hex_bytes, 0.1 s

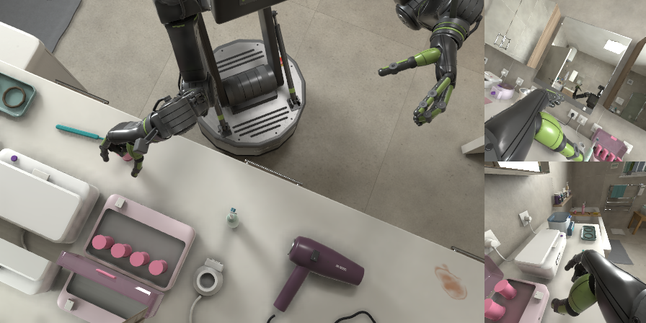R -283 938 199, -29 78 -56, -89 0 46, 41, tips 15 8 124, 15 86 125, 6 44 74, -10 40 66, -22 39 60. L 304 726 296, -85 24 -46, -37 35 86, 96, tips 15 12 123, 21 -106 124, 4 -106 125, -13 -107 122, -28 -104 102. Camera 1089, 0 98 22, 100 0 0

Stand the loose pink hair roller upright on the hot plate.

71C88A7B47E579E81C933800800800800800800800800800800800800800800800800800800800800800000800800800800800800800800800800800800800800800
